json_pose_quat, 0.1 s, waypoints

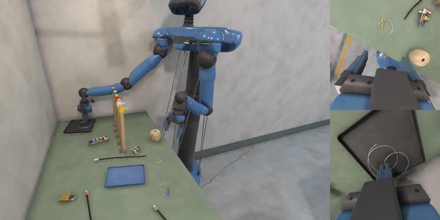R 635 -459 47, 9 -4 -99, 63 -77 9, 2. L 329 216 149, 22 0 -98, 0 -100 0, 94. Base. Camera 971 821 700, -62 -66 -42, -74 67 5
{"right": {"position": [0.635, -0.459, 0.047], "rotation": [0.034, 0.941, 0.335, 0.037], "gripper": 0.002}, "left": {"position": [0.329, 0.216, 0.149], "rotation": [0.001, -0.994, -0.001, -0.109], "gripper": 0.094}, "base": [0.000, 0.000, 0.000]}

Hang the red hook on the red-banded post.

{"right": {"position": [0.634, -0.461, 0.095], "rotation": [0.052, 0.957, 0.278, 0.069], "gripper": 0.000}, "left": {"position": [0.329, 0.216, 0.150], "rotation": [0.002, -0.994, -0.001, -0.108]}}
